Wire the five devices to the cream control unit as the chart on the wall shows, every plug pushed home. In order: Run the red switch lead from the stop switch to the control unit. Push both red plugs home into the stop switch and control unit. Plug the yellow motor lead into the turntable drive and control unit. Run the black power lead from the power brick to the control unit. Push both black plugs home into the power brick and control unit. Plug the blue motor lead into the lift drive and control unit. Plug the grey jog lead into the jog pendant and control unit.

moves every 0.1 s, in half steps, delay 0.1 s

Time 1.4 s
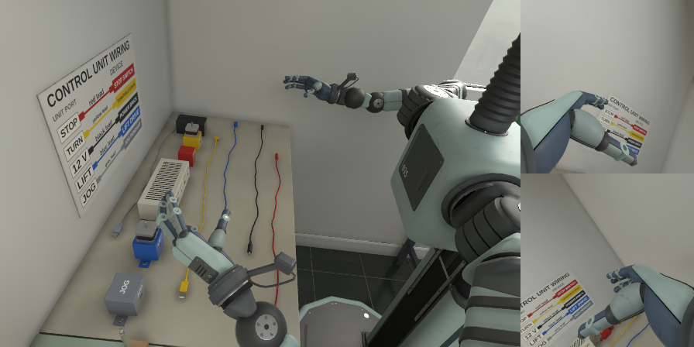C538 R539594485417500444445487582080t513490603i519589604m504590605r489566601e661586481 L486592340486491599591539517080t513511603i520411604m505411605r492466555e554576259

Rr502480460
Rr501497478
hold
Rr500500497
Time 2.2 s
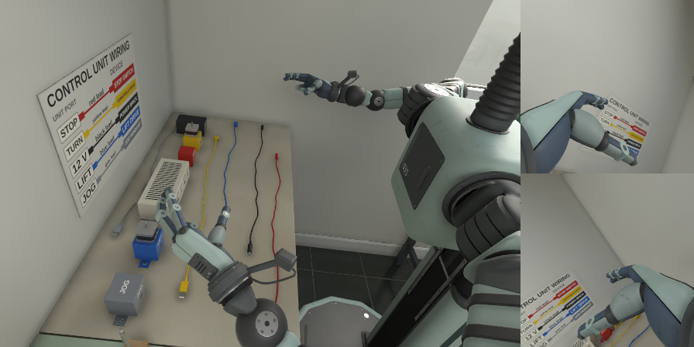C538 R539591485417500444445487582080t513489603i520589604m505590605r491534555e661585481 L486589340486491599591539517080t513511603i520411604m505411605r492466555e555574259

R503454499e500460500 L503456499e503460499
R503462499e497462501 L503464499e497462501
R503476499e495466503 L503476499e492468504
Re497484501
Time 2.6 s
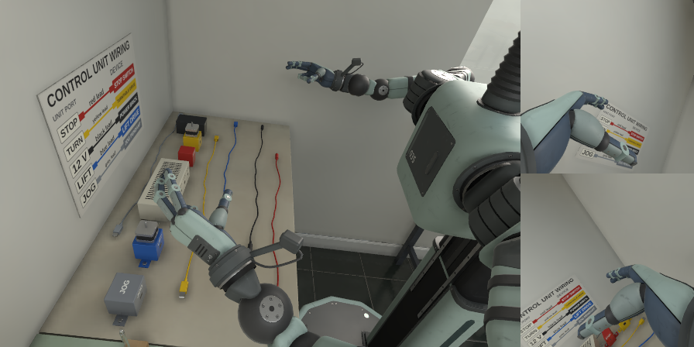C538 R540582485417500444445487582080t513489603i520589604m505590605r491534555e661576480 L486580340486491599591539517080t513511603i520411604m505411605r492466555e555565259

hold
hold
hold
hold
R501498498
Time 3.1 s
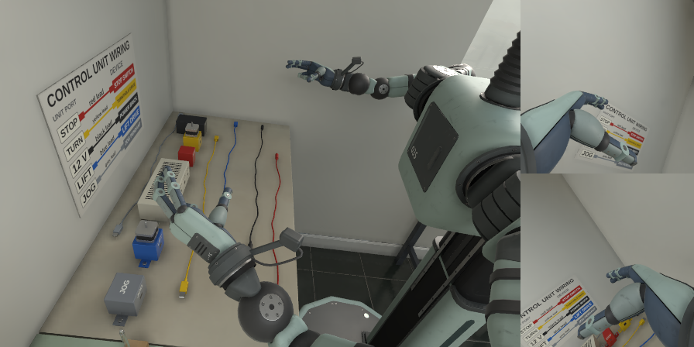C538 R540582485417500444445487582080t513489603i520589604m505590605r491534555e661574481 L486580340486491599591539517080t513511603i520411604m505411605r492466555e554563259

R496502494500498500500
R488510486499496497500
R477518474499492496500
R469526460500488494500e467508525
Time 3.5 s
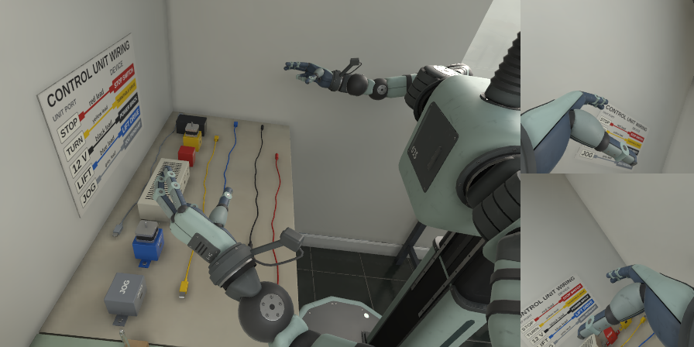C538 R537584483418501442443488581080t513489603i520589604m505590605r491534555e660574482 L486580340486491599591539517080t513511603i520411604m505411605r492466555e554563259

R460534447501486490500e457510530
R456540433502482488500e447512533
R454546420505478485500e433506537
R457552412508476482500e424498539
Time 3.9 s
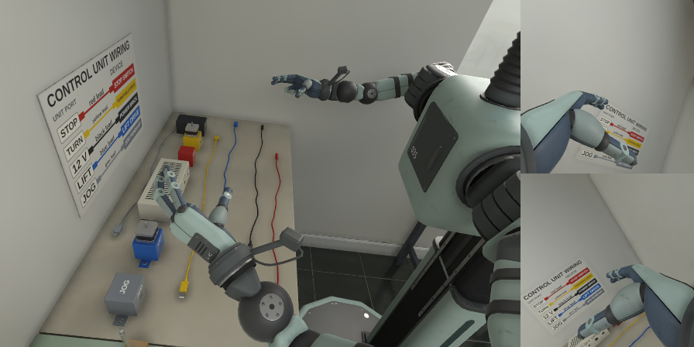C538 R528592470426507433433492573080t513489603i520589604m505590605r491534555e651576488 L486580340486491599591539517080t513511603i520411604m505411605r492466555e554563259

R462558404512472481500e414494537
R470562398519470479500e411488534
R479566396526468477500e402480529
R491570405531468476500e400470522
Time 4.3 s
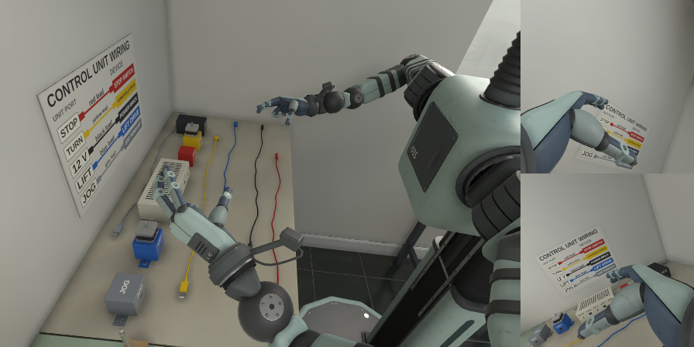C538 R520608446447530420416496554080t513489603i520589604m505590605r491534555e628573498 L486580340486491599591539517080t513511603i520411604m505411605r492466555e554563259

R504574417537468478500e400462516
R515576435543470478500
R525578456547470479500
R530572478550472481500
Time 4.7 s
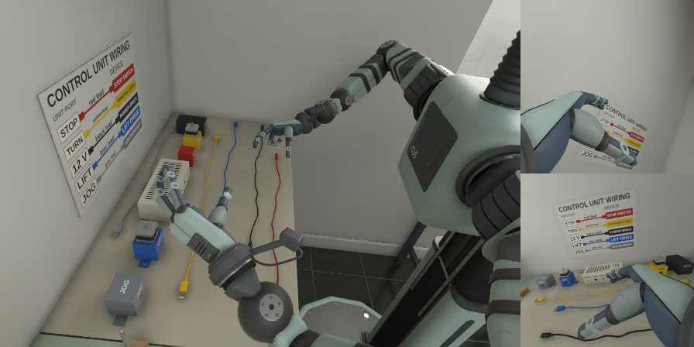C538 R522623432469557424407497536080t513489603i520589604m505590605r491534555e613568500 L486580340486491599591539517080t513511603i520411604m505411605r492466555e554563259

R533566502554474482500e397410479
R532556525557476485500e392386471
R530552556565478487500e405386461
R527540566558482489500e435416462
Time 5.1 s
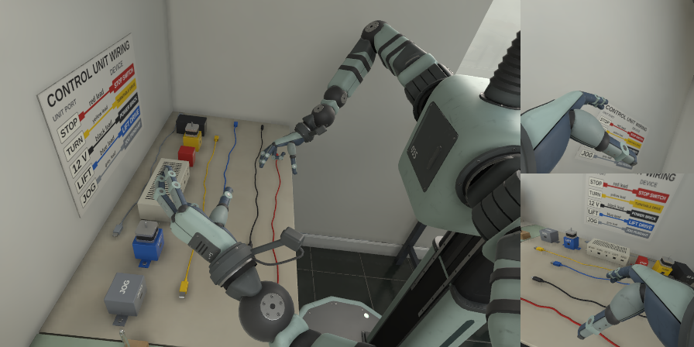C538 R529638435490586449401498517080t513489603i520589604m505590605r491534555e596555497 L486580340486491599591539517080t513511603i520411604m505411605r492466555e554563259

R526526563549486491500e453436464
R520512568547488492500e461442464
R517504564542490493500e469450465
R511498556535492497500e474458469
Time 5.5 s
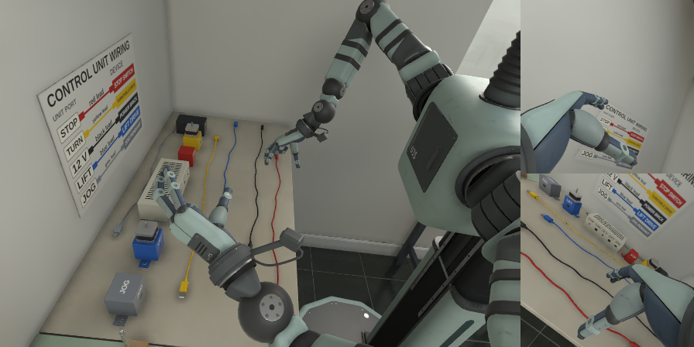C538 R533643450499599483400500506080t513489603i520589604m505590605r491534555e585539490 L486580340486491599591539517080t513511603i520411604m505411605r492466555e555563259

R508496547526494498500e481468475
R507494532518496497500
R505496518511498499500
hold
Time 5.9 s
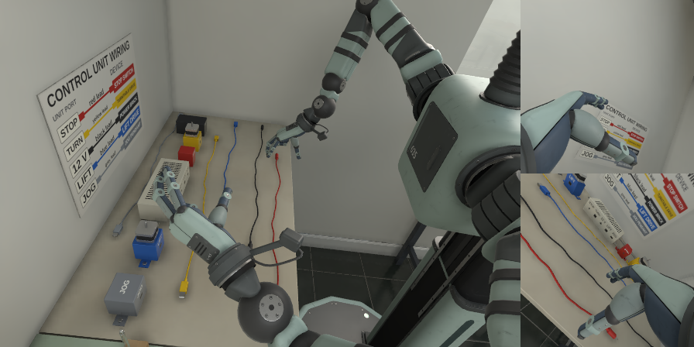C538 R535642460501600501400501502080t513489603i520589604m505590605r491534555e582532484 L486580340486491599591539517080t513511603i520411604m505411605r492466555e554563259

hold
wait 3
R504498499
hold
hold
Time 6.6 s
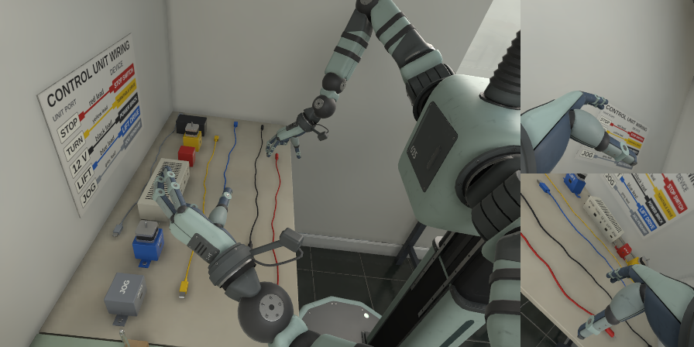C538 R535642460501600501400501502080t513489603i520589604m505590605r491534555e582532484 L486580340486491599591539517080t513511603i520411604m505411605r492466555e554563259

Ri500499501 L503502499i500501501
R502500501t500503501i500494501m500496500 L502524492492502499500t500496501i500506501m500504500
R502502501t500507501i500490501m500493500 L503550484482506498500t500493501i500510501m500507500
Rt500510501i500489500m500490500 L505570477473508498500t500490501i500511500m500510500
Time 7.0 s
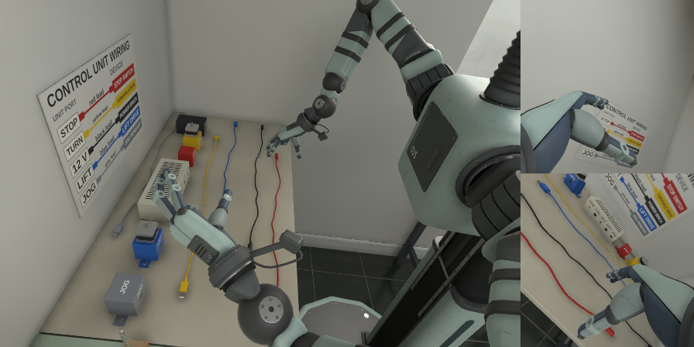C538 R535642460501600501400501502080t513491604i520584606m505588605r491534555e582532484 L486584339487495599591539514080t513509604i520416606m505413605r492466555e555563259

R503502499t500511500m500489500 L509580471470510496500t500490500m500511500
Rt500511500i500494499m500489500 L512584468467510498500t500489500i500506499m500511500
R502502501t500511500i500493500m500489500 L515584467465510497500t500489500i500507500m500511500
Rt500511500i500490500m500489500 L519580466465510497500t500489500i500510500m500511500
